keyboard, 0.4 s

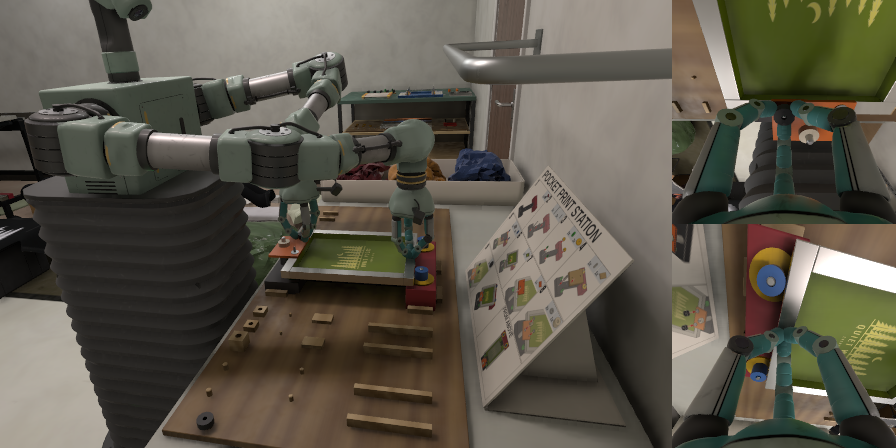R 140 423 829, 1 100 0, -87 1 50, 0, tips 0 -7 147, 6 2 147, -5 3 147. L -103 417 936, 0 100 0, 32 0 -95, 18, tips 0 17 146, 14 -10 146, -15 -8 146. Base. Camera 521, -2 39 92, 100 6 0

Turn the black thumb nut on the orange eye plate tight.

R> z13 L> e49 x15 index 1 1 0
